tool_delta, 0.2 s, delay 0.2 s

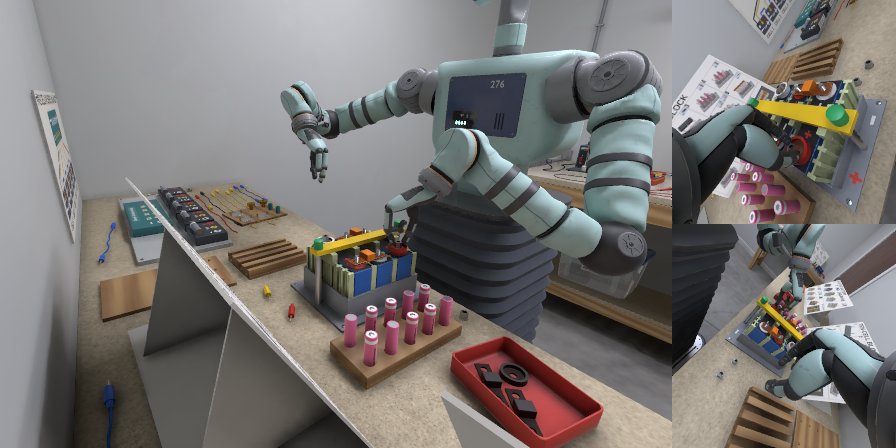R -42 172 818, 0 100 0, 43 0 -90, 15, tips 13 20 104, 13 58 105, 5 36 62. L 130 252 614, 0 100 1, 99 0 11, 4, tips 13 -28 104, 13 -51 106, 5 -37 62. Base. Camera 378, 1 34 94, 100 -2 0

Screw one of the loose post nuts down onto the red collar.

R500500500500500500499t500500500i500500500m500500501 L500500501499499535497t502483494i502516494m500500497 B500500500
